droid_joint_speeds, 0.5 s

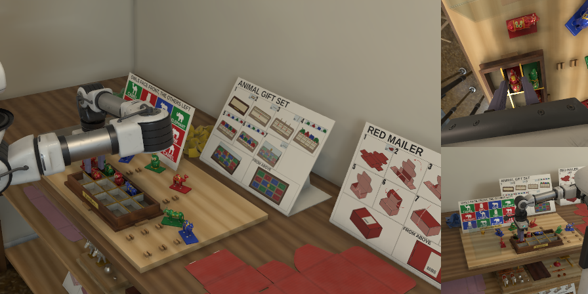R joints 22 96 -95 113 -86 82 0, 617 256 77, -1 1 -100, 100 0 -1, 31. Torso joints 606. Base. Camera -77 -1132 913, 58 68 -44, 78 -62 5

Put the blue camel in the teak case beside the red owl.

[0.28, 0.07, 0.16, 0.11, 0.12, 0.10, -0.10, 0.72, -0.001, 0.000, 0.000, 0.000]
